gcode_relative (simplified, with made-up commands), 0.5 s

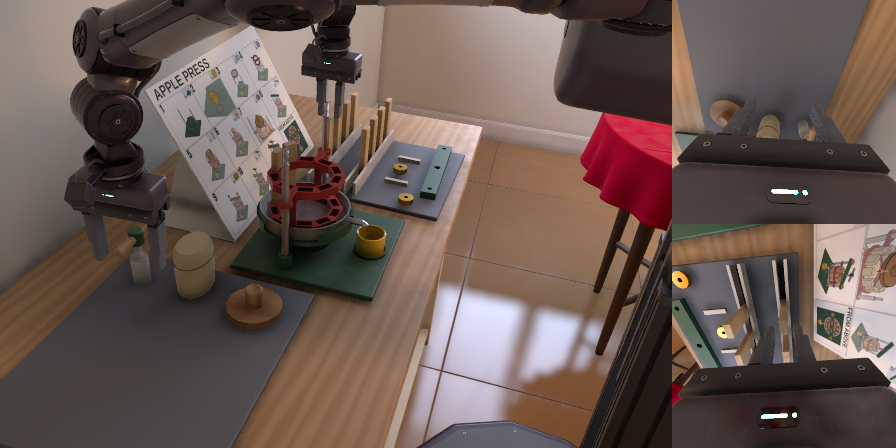R 574 -294 146, 0 0 -100, 100 6 0, 24. L 602 300 153, 0 0 -100, 99 17 0, 74. Base. Camera 99 827 663, 31 -78 -55, -92 -40 5

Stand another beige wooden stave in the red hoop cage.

T1 G91 G1 X0.1 Y1.6 Z-1.1
T2 G91 G1 X0.2 Y0.4 Z-0.3
